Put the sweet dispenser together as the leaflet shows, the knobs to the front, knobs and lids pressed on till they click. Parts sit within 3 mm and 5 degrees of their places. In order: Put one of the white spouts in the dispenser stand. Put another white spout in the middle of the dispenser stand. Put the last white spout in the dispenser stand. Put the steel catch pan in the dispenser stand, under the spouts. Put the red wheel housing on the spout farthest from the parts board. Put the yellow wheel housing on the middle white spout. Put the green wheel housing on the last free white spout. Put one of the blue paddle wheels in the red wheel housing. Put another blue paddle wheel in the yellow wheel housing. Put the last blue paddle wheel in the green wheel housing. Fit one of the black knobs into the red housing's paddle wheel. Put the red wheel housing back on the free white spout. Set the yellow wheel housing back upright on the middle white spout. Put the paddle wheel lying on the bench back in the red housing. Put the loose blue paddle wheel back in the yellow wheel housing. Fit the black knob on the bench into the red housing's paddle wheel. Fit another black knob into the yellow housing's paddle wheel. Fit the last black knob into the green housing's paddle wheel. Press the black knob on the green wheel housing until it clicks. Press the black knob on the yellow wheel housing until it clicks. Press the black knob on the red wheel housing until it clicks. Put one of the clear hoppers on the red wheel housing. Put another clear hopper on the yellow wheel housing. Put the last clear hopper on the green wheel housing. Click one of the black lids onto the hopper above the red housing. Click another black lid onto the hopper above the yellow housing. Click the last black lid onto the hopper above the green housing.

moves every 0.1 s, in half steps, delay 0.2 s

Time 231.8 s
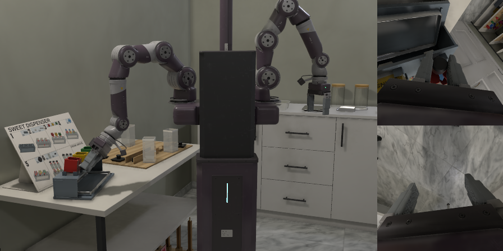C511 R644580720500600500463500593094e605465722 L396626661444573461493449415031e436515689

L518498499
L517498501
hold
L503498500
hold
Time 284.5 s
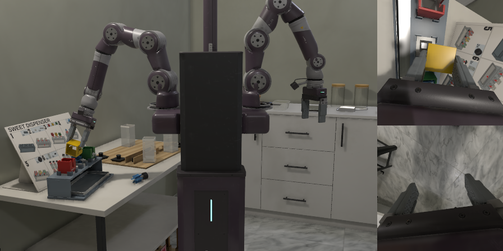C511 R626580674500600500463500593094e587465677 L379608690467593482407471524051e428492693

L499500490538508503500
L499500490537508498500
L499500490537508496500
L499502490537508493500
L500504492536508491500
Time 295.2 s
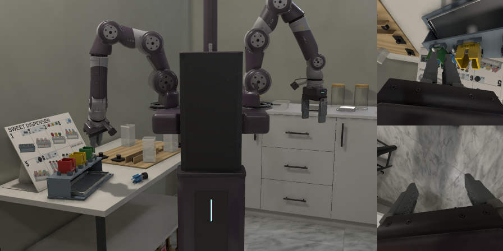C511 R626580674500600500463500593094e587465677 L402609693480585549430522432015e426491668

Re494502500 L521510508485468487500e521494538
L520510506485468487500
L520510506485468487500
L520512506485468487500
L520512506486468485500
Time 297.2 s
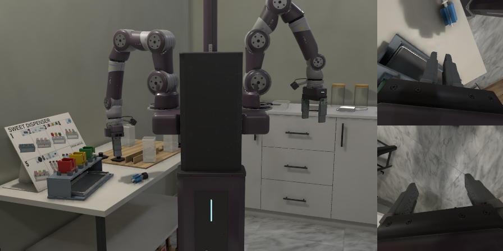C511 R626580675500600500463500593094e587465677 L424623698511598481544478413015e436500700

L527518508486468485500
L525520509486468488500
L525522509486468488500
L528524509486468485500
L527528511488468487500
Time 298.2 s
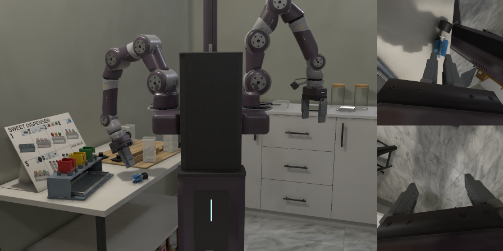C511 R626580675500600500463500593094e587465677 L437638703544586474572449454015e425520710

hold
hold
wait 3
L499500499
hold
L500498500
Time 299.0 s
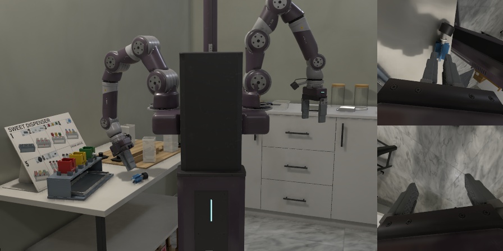C511 R626580675500600500463500593094e587465677 L438638703544586474573449454015e424521710

hold
hold
L506506495
L512514489499500501500
L515518486
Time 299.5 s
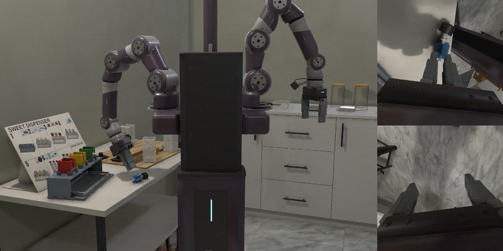C511 R626580675500600500463500593094e587465677 L437638703544586474573449454015e424521710

L513518491500498503500
L512516492
L509514495
L507512496
L506510497
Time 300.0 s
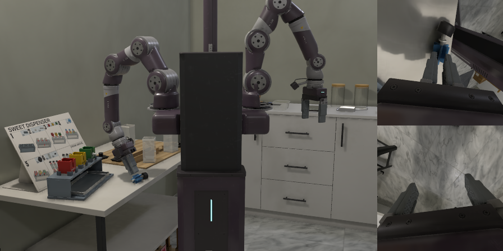C511 R626580675500600500463500593094e587465677 L441643700544586474574449455015e424525710

L504508496
L504506496
hold
hold
L501500501500502500485
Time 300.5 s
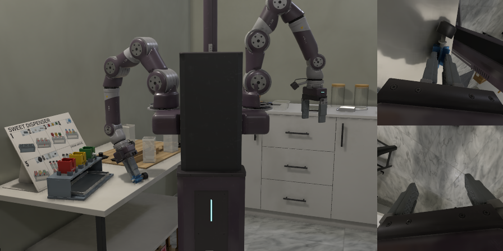C511 R626580675500600500463500593094e587465677 L442646699544586474574449455015e424527710

hold
L500500500500500500500
L500500500
hold
hold
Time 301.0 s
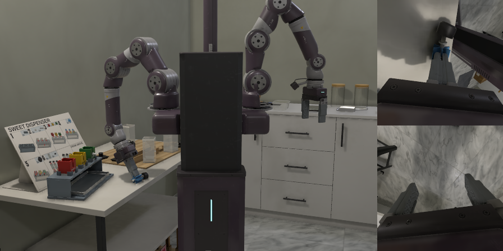C511 R626580675500600500463500593094e587465677 L442646699543586474573449455002e424527710

L499500499
L497498494
L496496493
L496492493
L496488493
L497484494
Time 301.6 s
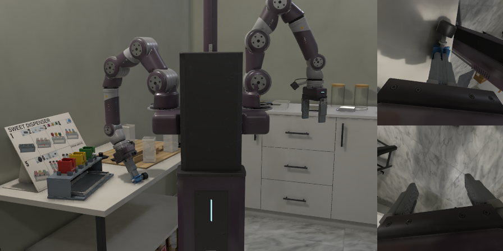C511 R626580675500600500463500593094e587465677 L441645698543586474573449455002e423526709

L499478496
L501476499
L500484500
hold
L500498500
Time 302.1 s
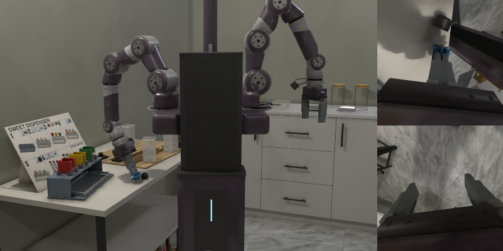C511 R626580675500600500463500593094e587465677 L441640697543586474574450455002e424522708

hold
L500496500
L500482500
L496462498
L486436491503506500500
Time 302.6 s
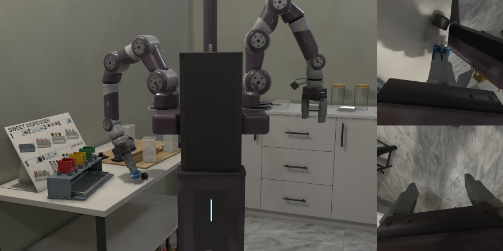C511 R626580675500600500463500593094e587465677 L441639697543586474573449455002e424520707

L474420484506514503500
L460416475508524503500
L450422470510532505500
L446432468513534505500
L446442468511534506500
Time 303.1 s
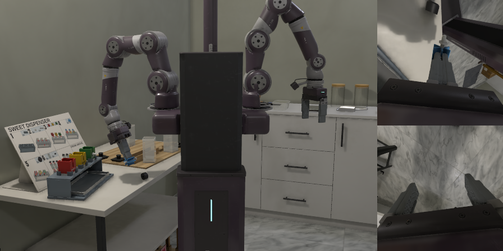C511 R626580674500600500463500593094e587465677 L432620692536590474567456440002e430502699

L444450470511534506500
L446456471512534508500
L446460471514536506500
L444460473514536506500
L443464471512536508500
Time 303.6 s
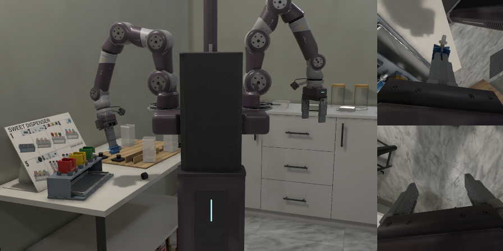C511 R626580674500600500463500593094e587465677 L418607684523595478547469417002e435490690

L444466470512534508500
L443470471512534508500
L442470470512534508500
L440474468512534508500
L436476467514534506500
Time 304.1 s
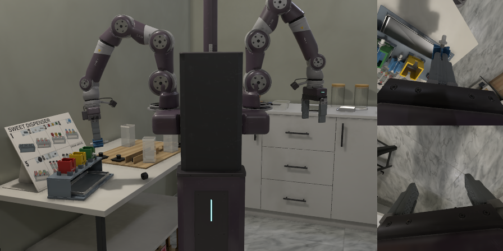C511 R626580674500600500463500593094e587465677 L403599677511598485520483403002e436485683

L431482464514534506500
L425490461514534509500
L424514462512532508500
L431534464510528507500
L453546476508518506500
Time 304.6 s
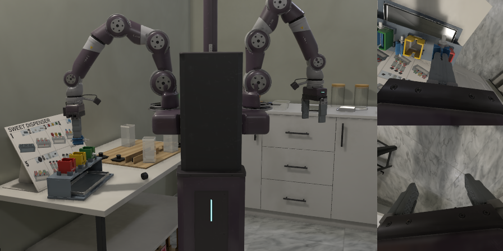C511 R626580674500600500463500593094e587465677 L385596667503600497490497401002e429487675

L476544489504510504500
L496528498
hold
L503498503
hold
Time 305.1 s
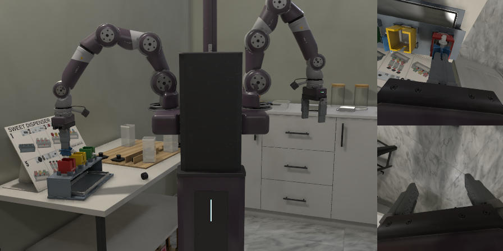C511 R625580674500600500463500593094e587465677 L378605663500600500481500402002e422494671

L501502501
L501512499
L502522496500498503500
L500526497
L503524500
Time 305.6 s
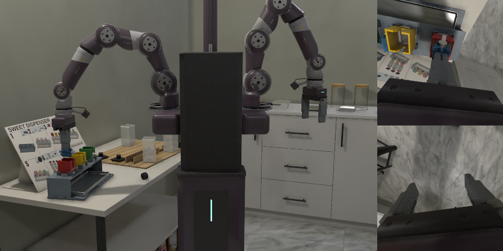C511 R626580674500600500463500593094e587465677 L378607663500600500481500402002e421496671

L501528501
L501532501
L501534501
L501532501
L501526501
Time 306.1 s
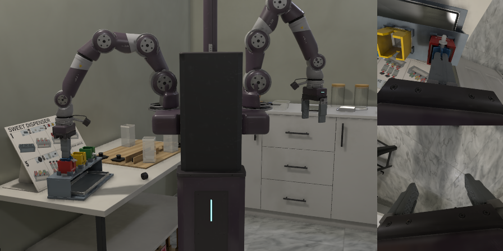C511 R626580674500600500463500593094e587465677 L378616663499600500482500402002e418501670

L501518501
L501510501
hold
hold
hold
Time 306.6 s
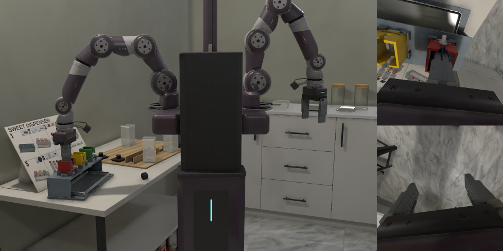C511 R626580674500600500463500593094e587465677 L378620663499600500482500402002e416505670

L501498501500500500510
L501496501
L501482501
L501464504
L502454514500498500500
L503456527500494500540
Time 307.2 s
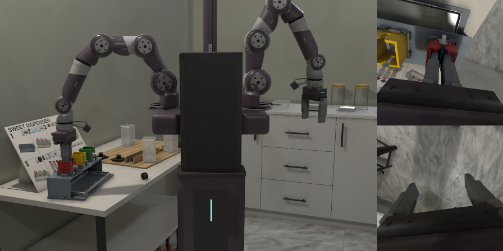C511 R625580674500600500463500593094e587465677 L378618663499600500482500402012e418502670

L502468537500482500540
L501482540501470499540
Re500498500 L502492537501464499534e508500520
L500494533500462500500
L503494530500462500500
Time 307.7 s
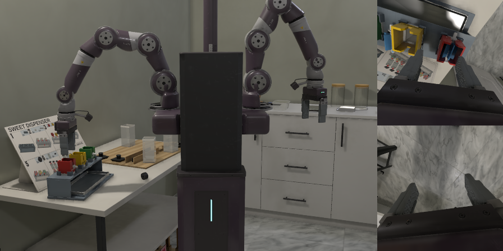C511 R626580674500600500463500593094e587465677 L378610670499600500498500400086e421497675

L503496527501464499500
L503496527501464499500
L502498526500462500500
L502498526501462501500
L502498526503464500500
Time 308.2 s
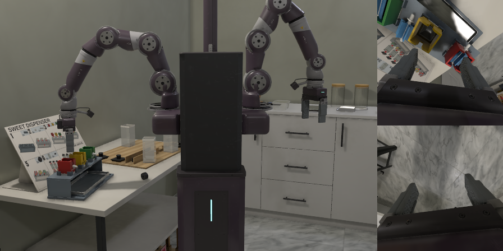C511 R626580674500600500463500593094e587465677 L379609678500600500532500405086e422496680

L502498526501464499500
L502498526500462500500
L502500523500462500500
L502500523500464500500
L501500524500464500500
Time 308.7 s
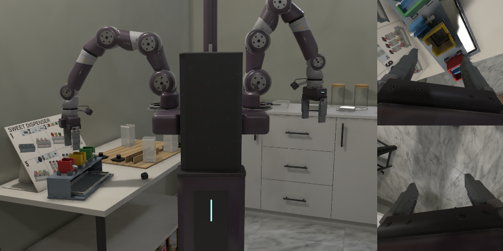C511 R626580674500600500463500593094e587465677 L379609684500600500562500422086e422496683

L502498526501464501500
L502500526503464500500
L503500527501462499500
L502502528500462500500
L500504530500464500500
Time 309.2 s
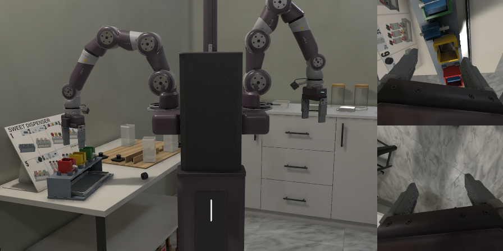C511 R626580674500600500463500593094e587465677 L379609690500600500585500447086e422497686

L503506533500464500500
L503508533501466501500
L502514531501476501500
L502516526501484499500
L501512516
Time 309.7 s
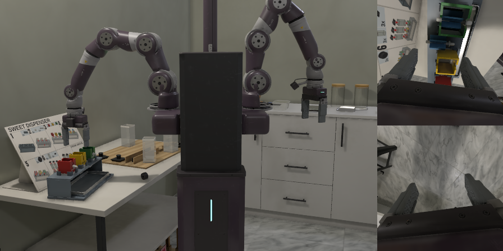C511 R626580674500600500463500593094e587465677 L379611698500600500597500477086e421498691

hold
hold
hold
hold
hold
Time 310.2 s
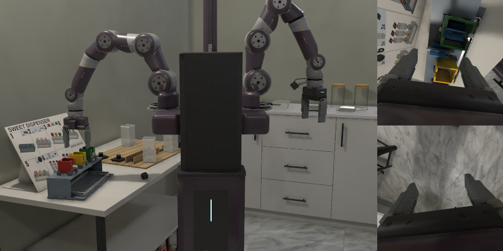C511 R625580674500600500463500593094e587465677 L379613701501600500598499482086e420500692

L503498500
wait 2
L501498501
hold
L501500501
L501510499
L502522496499502501500
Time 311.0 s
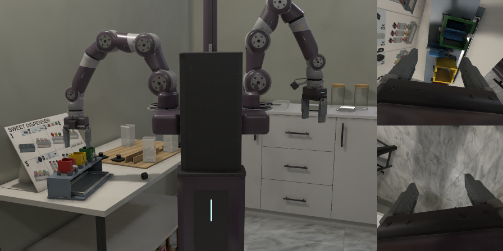C511 R626580674500600500463500593094e587465677 L380613701501600500598499482086e420500692

L502530496
L503534497
L501536499
L501538499
L500534500
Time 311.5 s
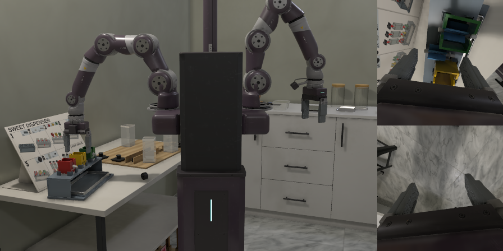C511 R626580674500600500463500593094e587465677 L380620700500600500598500481086e417505693

L500528500501500501500
L501520501
L501514501
hold
hold
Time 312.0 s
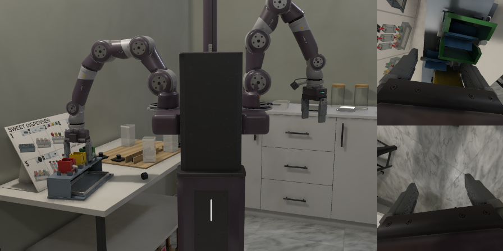C511 R625580674500600500463500593094e587465677 L380628700500600500598500481086e414511693

L501498499500500500474
hold
hold
hold
hold
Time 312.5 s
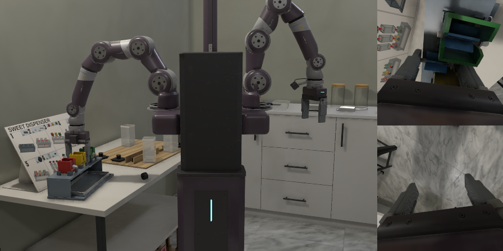C511 R625580674500600500463500593094e587465677 L380629700500600500598500481073e414511693

hold
L501494504
L503488506
L503480506
L501472504
L503464503
L501458501
L503454500
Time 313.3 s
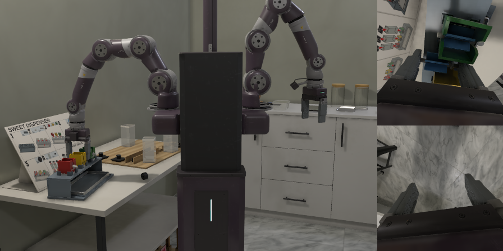C511 R625580675500600500463500593094e587465677 L380624701500600500598500481073e416506693

L503452497
L504454493
L506458486
L509466475500498500500
L513474466
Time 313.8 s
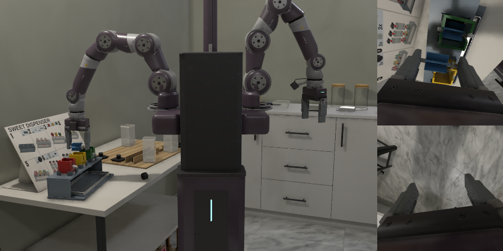C511 R626580675500600500463500593094e587465677 L381613700500600500598500481073e421498691

L516488461
L514500459
L511512465
L508520473
L505516485
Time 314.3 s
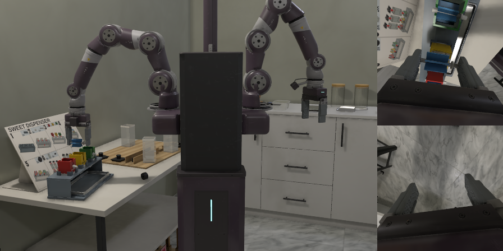C511 R626580674500600500463500593094e587465677 L384609690500600501598501482073e424495686

hold
hold
hold
L500506503
L500514503
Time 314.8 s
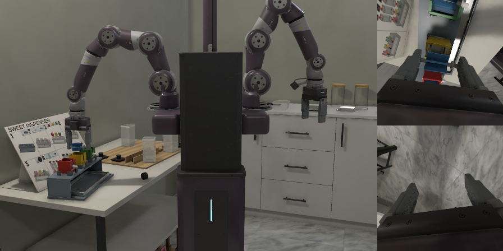C511 R626580674500600500463500593094e587465677 L384612688500600500598500482073e423496685

L499520501
L499522501
L501528501
L501532501
L501534501
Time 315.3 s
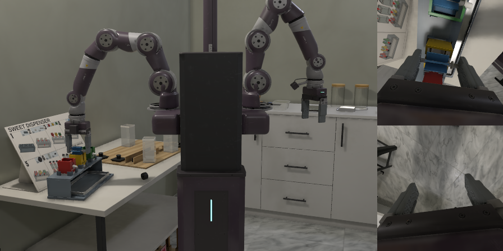C511 R626580674500600500463500593094e587465677 L384617688500600500598500482073e420500685

L501532501
L500524500
L500518500
hold
hold
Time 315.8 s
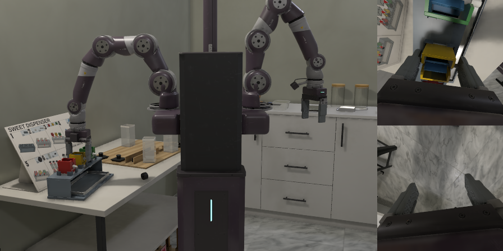C511 R625580674500600500463500593094e587465677 L384625688500600500598500482073e417506685

hold
L501498501500500500511
L501494501
L501480501
L501462501
L501450501
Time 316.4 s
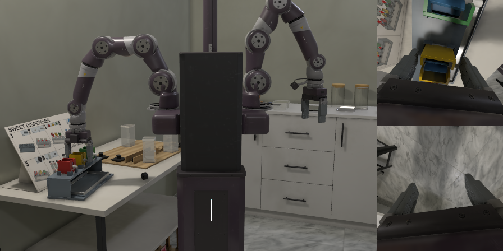C511 R625580674500600500463500593094e587465677 L384625688500600500598500482084e417505685

L503444500
L511438503499504499500
L521438508497508500462
L529452511494520500500
L535470511492532500500
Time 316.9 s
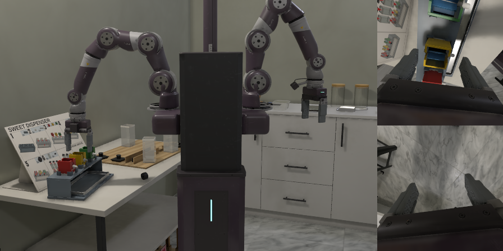C511 R625580674500600500463500593094e587465677 L385611688499600500598500480084e425493685

L538484511490536498500
L535492511490538498500
L534498510493538498500
L531502510493538498500
L529502511493536498500
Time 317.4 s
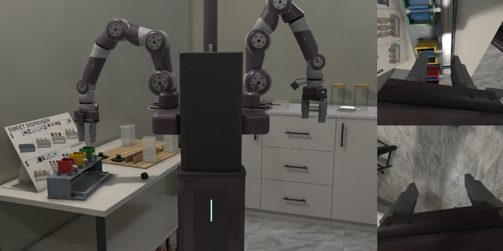C511 R626580674500600500463500593094e587465677 L394605691498600493588498452046e432488689

L527504508493534498500
L518502505494522500500
hold
hold
hold
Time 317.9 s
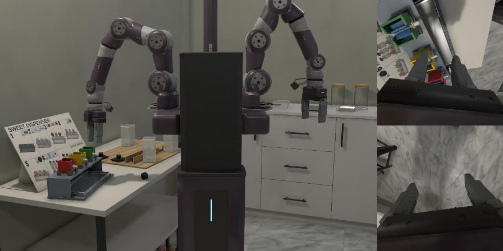C511 R626580675500600500463500593094e587465677 L400605693496599488572495431046e436487691

hold
hold
L499500501
hold
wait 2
L511502503499516499500
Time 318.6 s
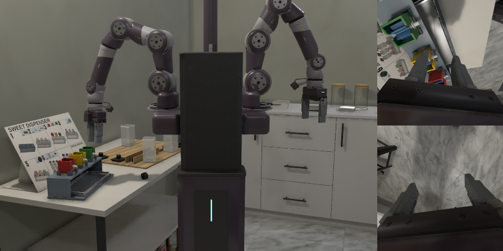C511 R626580674500600500463500593094e587465677 L400605693496599488572495431046e435488691

L520504506496532498500
L524504508494538500500
L524506508494538500500
L524506508494536497500
L522506509494538497500
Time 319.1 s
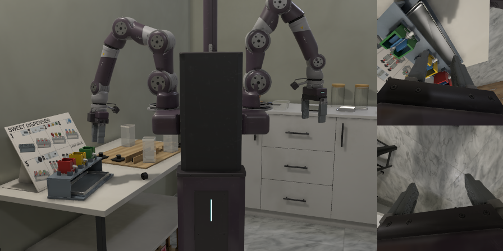C511 R626580674500600500463500593094e587465677 L404607694493599486552492415046e438487693

L521508508496538498500
L521508508496538498500
L521508508496536498500
L521508508497538497500
L521508508497538497500
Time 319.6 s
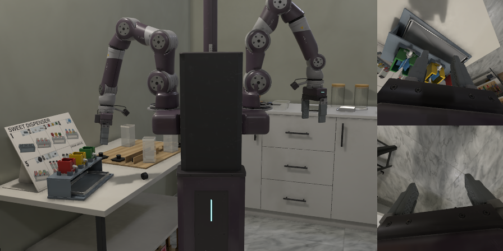C511 R626580674500600500463500593094e587465677 L410609696490598485520487403046e441488695

L519508509497538497500
L518508508497536497500
L518508508497538497500
L520508506497538497500
L520508506497538494500
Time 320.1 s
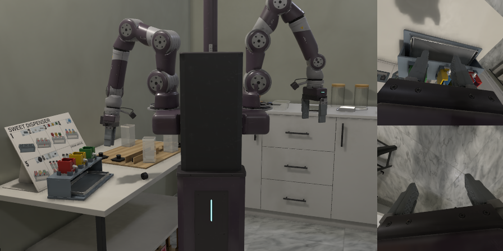C511 R626580674500600500463500593094e587465677 L415611698487598486485484402046e444489696

L519510509497538494500
L517510509499536496500
L518510508499536496500
L520508506499538496500
L519510509500538494500
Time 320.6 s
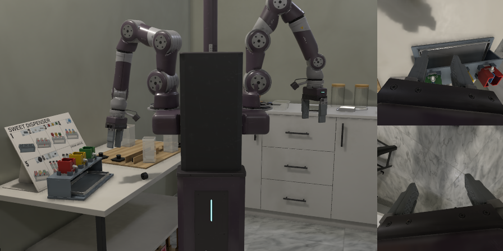C511 R626580675500600500463500593094e587465677 L420614700487599489452484414046e445490697

L518510508500536494500
L518510508499538493500
L518510508499538493500
L518510508500536494500
L519510509500538494500
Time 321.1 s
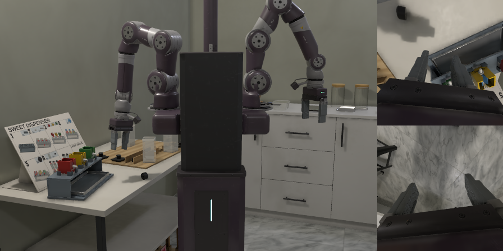C511 R626580674500600500463500593094e587465677 L425616702489599492425487436046e445492698

L521512508499538493500
L520512506499538493500
L518512508500536494500
L520512506502536493500
L521512508500538492500
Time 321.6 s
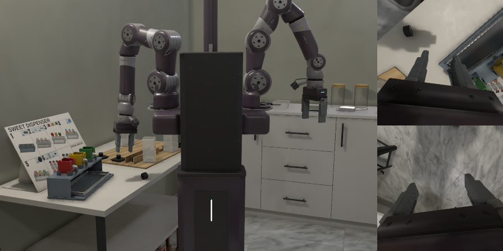C511 R626580675500600500463500593094e587465677 L430620704493600495407491465046e445494699

L521512508500538492500
L518512508500536492500
L521514508500536492500
L521514508500536492500
L522514506500536492500
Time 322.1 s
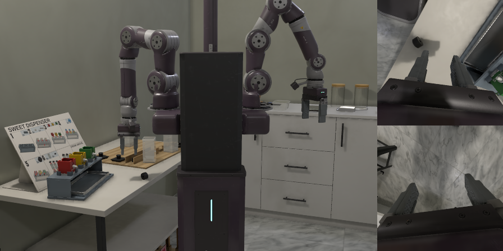C511 R626580675500600500463500593094e587465677 L435623705499600497400499499046e443496703

L522514506499536490500
L522516506500536489500
L521516508502536490500
L522516506502536490500
L524518508500538489500
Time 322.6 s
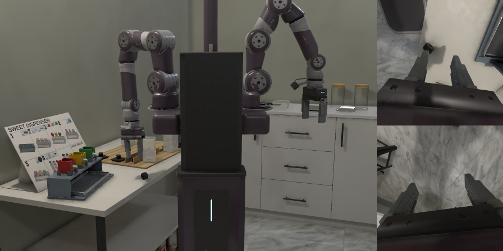C511 R626580675500600500463500593094e587465677 L441627707507600496406508532046e440500707

L524520508500536489500
L524522508500536489500
L525524507500536489500
L525526507500536489500
L525530507502532490500
